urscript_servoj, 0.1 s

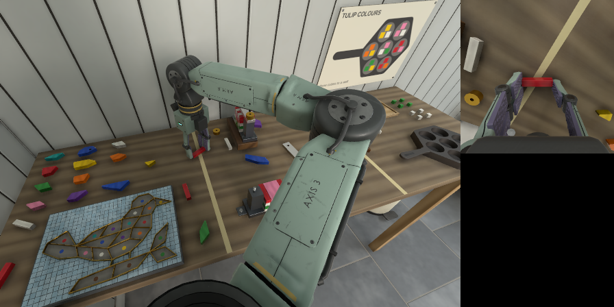R joints 59 107 -90 100 -74 87 11, 731 -69 21, 0 0 -100, -50 87 0, 49. Torso joints 615. Base. Camera 233 -24 486, 67 -21 -71, -30 -95 0
servoj([1.0272, 1.8595, -1.5752, 1.7405, -1.2855, 1.5142, 0.1856])
rq_move(151)
set_torso([0.615])
set_base([0.000, 0.000, 0.0000])

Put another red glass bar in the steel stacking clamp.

servoj([1.0277, 1.8619, -1.5722, 1.7401, -1.2825, 1.5168, 0.1853])
rq_move(163)
set_base([0.000, 0.000, -0.0002])
